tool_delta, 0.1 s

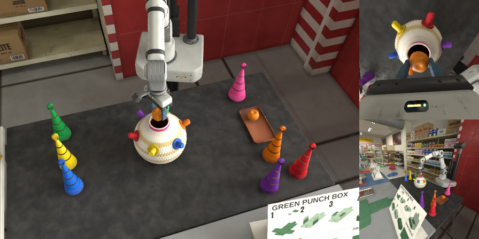R -68 1031 822, 0 100 0, -66 0 76, 50. Base. Camera 1290, 1 79 61, 100 -1 0

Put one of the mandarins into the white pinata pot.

R500499505500500500495 B500500500
